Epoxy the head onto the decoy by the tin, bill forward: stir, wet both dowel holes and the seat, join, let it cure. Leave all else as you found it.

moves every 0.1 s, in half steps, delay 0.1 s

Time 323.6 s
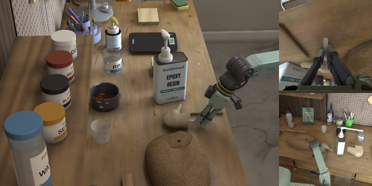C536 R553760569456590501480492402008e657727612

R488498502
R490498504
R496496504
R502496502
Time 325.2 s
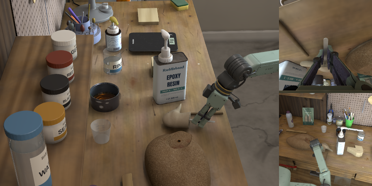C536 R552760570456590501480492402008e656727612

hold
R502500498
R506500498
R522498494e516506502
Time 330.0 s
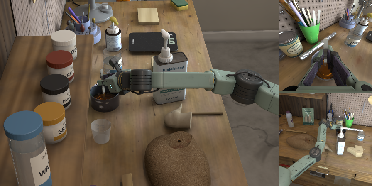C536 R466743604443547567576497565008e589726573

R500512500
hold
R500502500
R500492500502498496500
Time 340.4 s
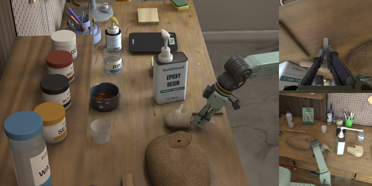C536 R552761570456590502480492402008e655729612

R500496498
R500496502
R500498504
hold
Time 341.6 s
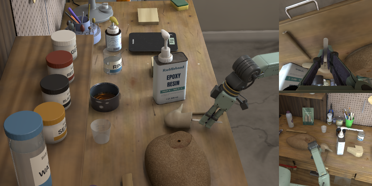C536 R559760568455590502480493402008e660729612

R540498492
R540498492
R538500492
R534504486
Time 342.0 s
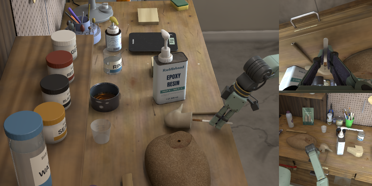C536 R568759567455589502480492402008e668730612

R526506484
R514506488
hold
hold
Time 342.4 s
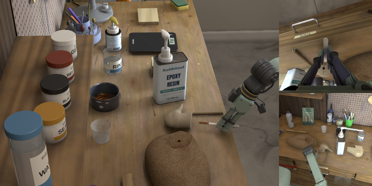C536 R572760564456590502480492402008e671730612

R500500500
hold
hold
R490496508
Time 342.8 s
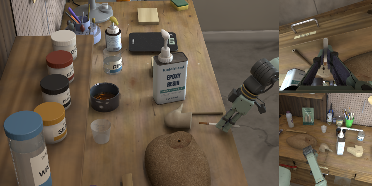C536 R572760564456590502480492402008e671730612

R480494516498502500500
R476496514
R478498508
R482500504
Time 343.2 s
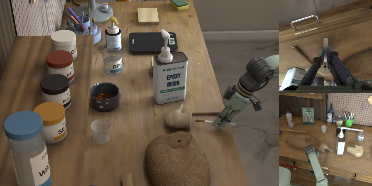C536 R568760566456590501480491402008e669730612

R484500504
R478500504
R472500506
R468502506
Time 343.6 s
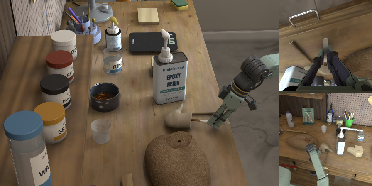C536 R564760567456590501480491402008e666730612

R468502506
R468502506
R470500508
R470500506
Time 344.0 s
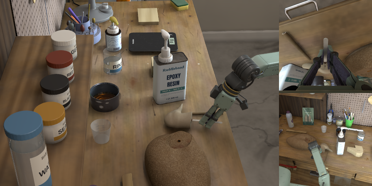C536 R557760569456590501480491402008e660729612

R476500504502500500510
R486500502502500500508
R496500502
hold
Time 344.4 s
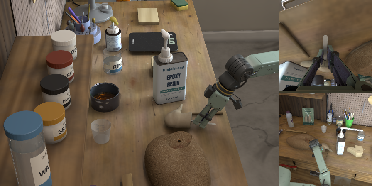C536 R553760570456590502480492402015e656728612

R502500500
R510500498
R520502496
R526502494
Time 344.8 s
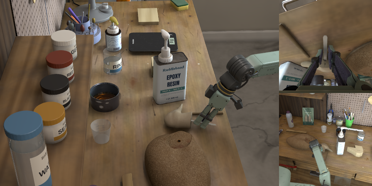C536 R554760570456590502480492402017e657728612

R524502496
R514500498
hold
R500500498
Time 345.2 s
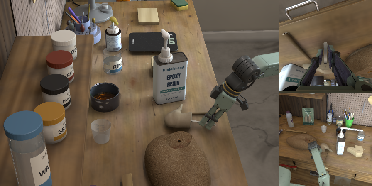C536 R558760569456590502480492402017e661729612

R500500498500500500484
R500500500
hold
hold
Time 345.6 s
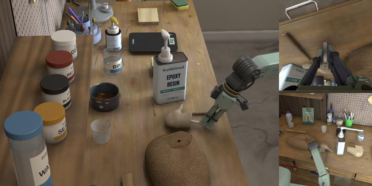C536 R558760569456590502480492402010e661729612

hold
hold
hold
hold
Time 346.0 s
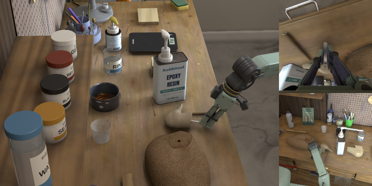C536 R558760569456590502480492402009e661729612

hold
hold
R500496500498500492500
R498492500498500484500
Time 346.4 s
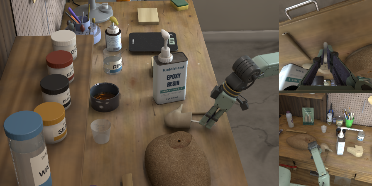C536 R558760569456590502479492402009e661729612

R496490500500500480500
R496490500500500480500
R494494502
R492500504500500496500
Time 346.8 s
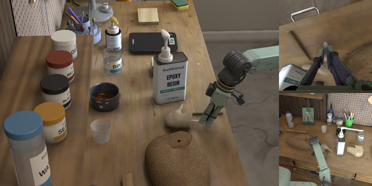C536 R558758569469595501479494402009e654723611

R492502500
R492502498
R496500498
R498496502
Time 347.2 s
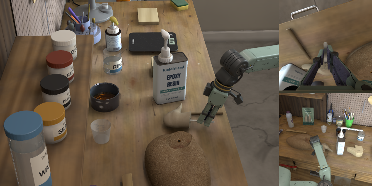C536 R556758569469595501478494403009e652722611

R500496504
hold
R502504504
R500506502
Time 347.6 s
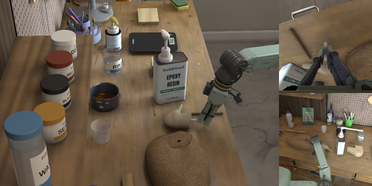C536 R556757569470595501479494402009e651722611

R500508500
R500508498
R500506498
R500502496
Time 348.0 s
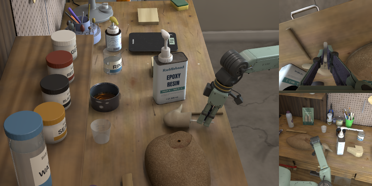C536 R556759569469595501479494402009e652723611

R500498496
R498496498
R494496500
R490498502
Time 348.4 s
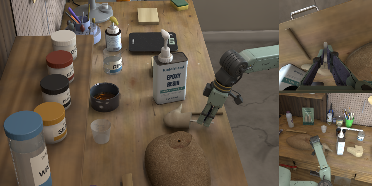C536 R556758569470595501479494402009e651723611

R492498502
R496496502
R500496504
hold
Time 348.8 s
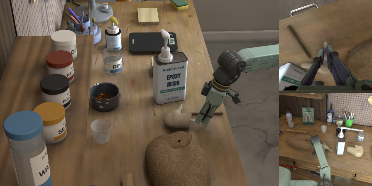C536 R555758569470595501479494402009e650722610

R500502504
R500506502
R500508500
R500506498
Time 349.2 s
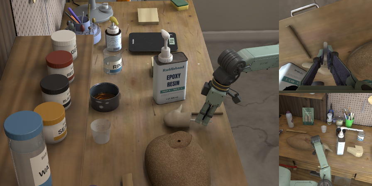C536 R555758570470595501479494402009e651723610

R500504498
R500502498
R500498498
R500496498
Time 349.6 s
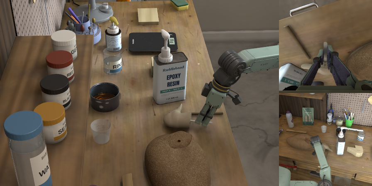C536 R555759569469595501479494402009e651723611

R494496498
R490498500
R492498502
R498496502
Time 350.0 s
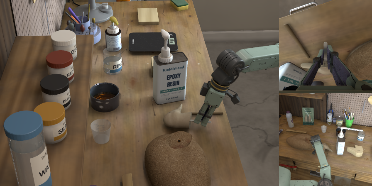C536 R553758569470595501479494402009e649722610

R502496504
hold
R500502504
R500506502
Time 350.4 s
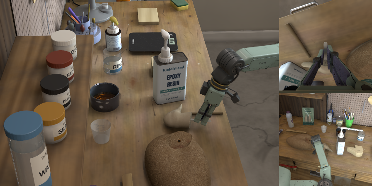C536 R554758570470595501479494402009e650722610

R500508500
R500506498
R500504496
hold
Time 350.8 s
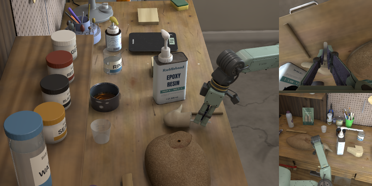C536 R554759570469595501479494402009e650723610

R500498498
R500496498
R500496500
R500498504
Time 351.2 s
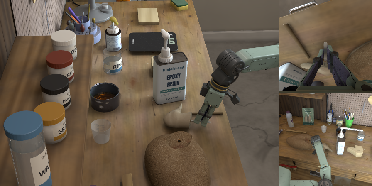C536 R554758569470595501479494402009e649723610

hold
hold
R502500498
R504500498
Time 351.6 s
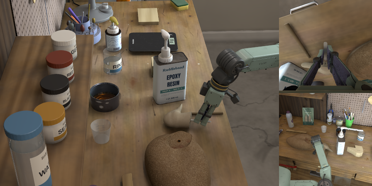C536 R554758570470595501479494402009e650722610

R510500498
R518500496e510506502
R522500494e512508502
R518500496
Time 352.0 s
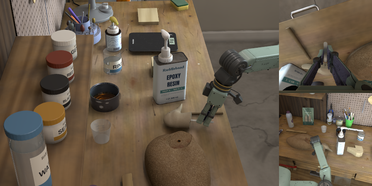C536 R556758569469595501479494402009e651723611

R512500498
hold
hold
hold
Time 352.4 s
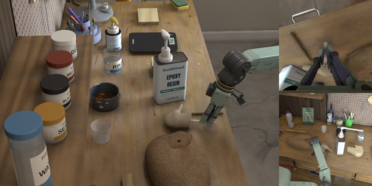C536 R558758569470595501479494402009e653724611

hold
R498502500502500508500
R496506502502500516500
R496510502502500520500
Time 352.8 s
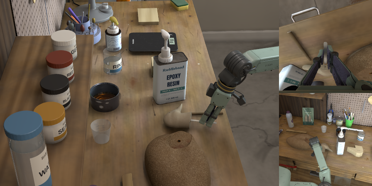C536 R558759569466594502479494402009e654724611

R496510502500500518510
R498504500500500512507
R500500500
hold
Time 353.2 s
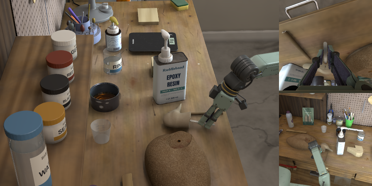C536 R558760569456590502480493402016e659729612

R498502500500500502500
R490502502500500506500
R482502504500500512500
R476502506500500514500
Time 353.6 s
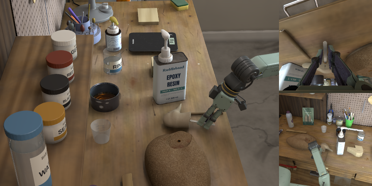C536 R556760569454589502480492402016e660730612

R476502506500500514500
hold
R496500500500502504500
hold
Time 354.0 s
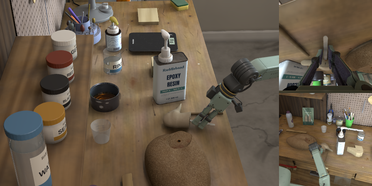C536 R552761570447585502480490402016e660733612

R500500500500500500484
hold
hold
hold
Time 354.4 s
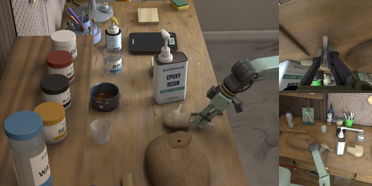C536 R552761570447585503480490402010e660733612

hold
hold
hold
hold
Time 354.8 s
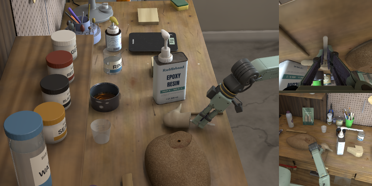C536 R552761570447585503480490402009e660733612

hold
hold
hold
hold
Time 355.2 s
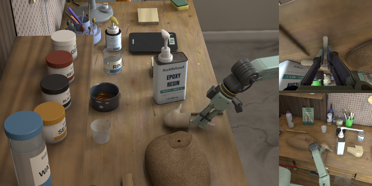C536 R552761570447585503480490402009e660733612

R500498500500500494500
R498496500500500486500
R498494500500500482500
R502494500500500482500
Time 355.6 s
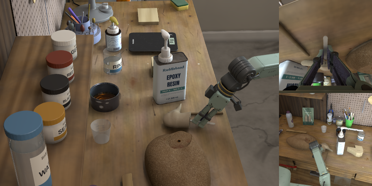C536 R552760570452588502480492402009e658731612

R518494496500500488500
R536496492
R548498490
R552498490
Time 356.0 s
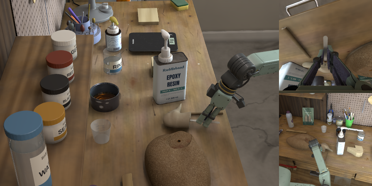C536 R557759569458591503479493402009e657727612

R552498488
R550500488
R544504484
R534506482
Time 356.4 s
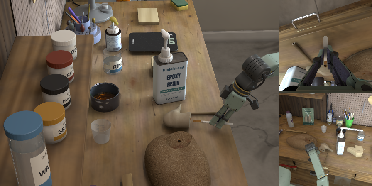C536 R568759566458591503479493402009e666728612

R518506488
R506502496
hold
hold
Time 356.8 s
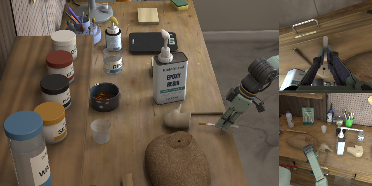C536 R572760564459591502479493402009e669729612

hold
R518454486496516502500
R532412472492534506500
R510418468488546508500
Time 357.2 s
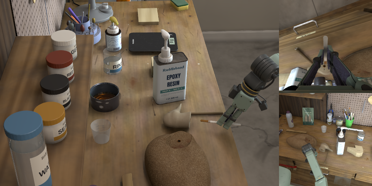C536 R574753562458590504471491405009e669726612

R472446472486556510500
R432476481482562512500
R410492489482566514500
R398498495480568518500
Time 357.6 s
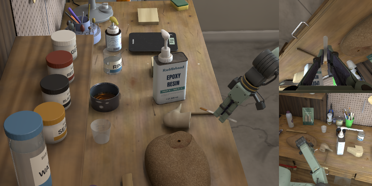C536 R566743557455588513436478426009e662712609

R392498499480568520500
R390496505480566522500e408480475
R388492509480566526500e400514479
R386492515480564528500e404524477
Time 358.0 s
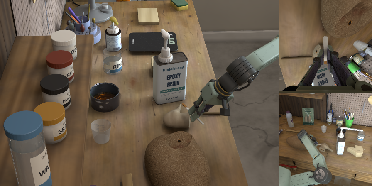C536 R543743557452584524414460469009e642703603

R388492521480562528500e416514471
R388486529478564530500e424508467
R392484533478562532500
R394484539478560536500
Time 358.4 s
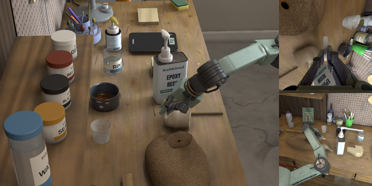C536 R519740562449579534421442518009e622706597

R394480543478558538500
R398478549478558538500
R404478553476556540500
R408478555476556542500
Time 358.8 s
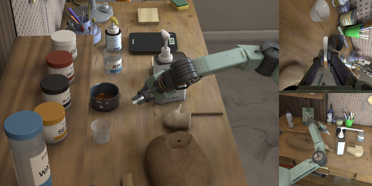C536 R497735571447572544454432557009e609709589

R416476557476554544500
R423476559476550546500
R429478561476550546500
R435480561476548548500
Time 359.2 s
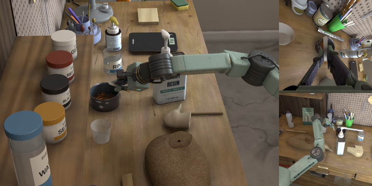C536 R479730583445564553503438579009e598712580

R441482559476546548500
R450492556478544548500
R462506552478542548500
R476532544478536548500
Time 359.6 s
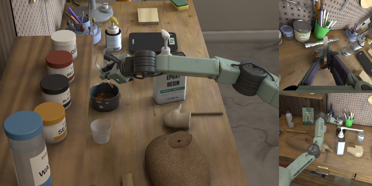C536 R468727595444556561548462579009e590715570

R492554534480532544500
R504574530480530540500
R508580522482526536500e514544532
R508562514488516524500e516528526
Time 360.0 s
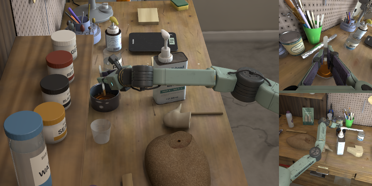C536 R466739602442547567573493568009e589724573

R504534504
R500514500
hold
hold
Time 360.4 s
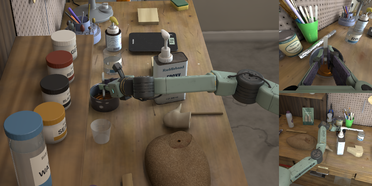C536 R467746603442545568576501565009e591728576

R502490500
R506444494500498500500
R516398484500496500500
R534398466498494498500
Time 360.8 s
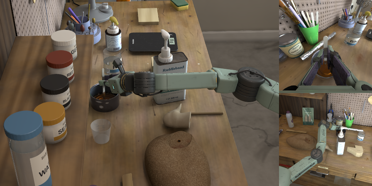C536 R468738602441545567575501566009e592726576

R550426448500492498500
R567462425500490498500
R583488411498490498500
R595498401498490498500
